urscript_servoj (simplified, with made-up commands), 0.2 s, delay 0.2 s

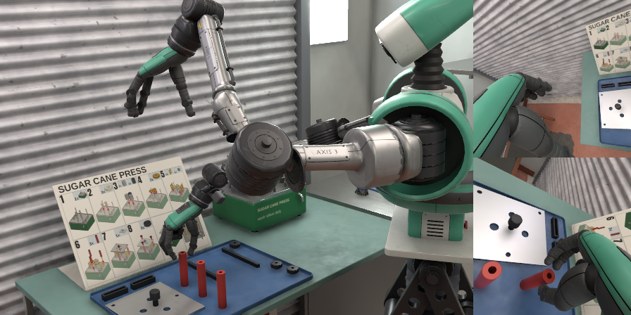R joints 65 20 -80 64 63 -44 10, 598 -18 100, 0 0 -100, 80 60 0, 30, tips 15 25 124, 24 69 126, 6 70 125, -10 40 66, -21 39 60. L joints 89 41 -44 95 62 -109 38, 505 208 526, 0 0 -100, -100 0 0, 96, tips 15 12 123, 21 -106 124, 4 -106 125, -13 -107 122, -28 -104 102. Torso joints 447. Base. Camera -28 1253 739, 33 -91 -26, -94 -33 -4
right: servoj([1.1392, 0.3529, -1.3983, 1.1192, 1.0949, -0.7688, 0.1724])
right: rq_move(175)
right: set_thumb([0.015, 0.025, 0.124])
right: set_index([0.024, 0.069, 0.126])
right: set_middle([0.006, 0.070, 0.125])
right: set_ring([-0.010, 0.040, 0.066])
right: set_little([-0.021, 0.039, 0.060])
left: servoj([1.5519, 0.7135, -0.7729, 1.6614, 1.0889, -1.8990, 0.6682])
left: rq_move(0)
left: set_thumb([0.015, 0.012, 0.123])
left: set_index([0.021, -0.106, 0.124])
left: set_middle([0.004, -0.106, 0.125])
left: set_ring([-0.013, -0.107, 0.122])
left: set_little([-0.028, -0.104, 0.102])
set_torso([0.447])
set_base([0.000, 0.000, 0.0000])

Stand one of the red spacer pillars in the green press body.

right: servoj([1.1276, 0.3419, -1.3989, 1.0968, 1.0936, -0.7556, 0.1627])
right: rq_move(207)
right: set_thumb([0.015, 0.030, 0.124])
right: set_index([0.024, 0.060, 0.126])
right: set_middle([0.006, 0.064, 0.125])
set_base([0.000, 0.000, -0.0003])
